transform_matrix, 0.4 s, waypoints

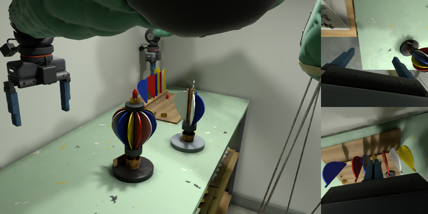R 991 -310 150, -6 -2 -100, 24 -97 0, 3. L 580 623 291, 0 0 -100, 0 -100 0, 110. Base. Camera 14 948 547, 55 -76 -35, -80 -60 6
right matrix: 0.968 0.244 -0.061 0.991 0.243 -0.970 -0.018 -0.310 -0.064 0.003 -0.998 0.150; gripper: 0.003
left matrix: 1.000 -0.004 -0.005 0.580 -0.004 -1.000 -0.004 0.623 -0.005 0.004 -1.000 0.291; gripper: 0.110
base: 0.000 0.000 0.000

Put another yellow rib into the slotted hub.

right matrix: 0.941 0.332 -0.061 0.947 0.332 -0.943 -0.022 -0.318 -0.065 0.001 -0.998 0.200; gripper: 0.000
left matrix: 1.000 -0.003 -0.003 0.579 -0.003 -1.000 -0.002 0.623 -0.003 0.002 -1.000 0.291
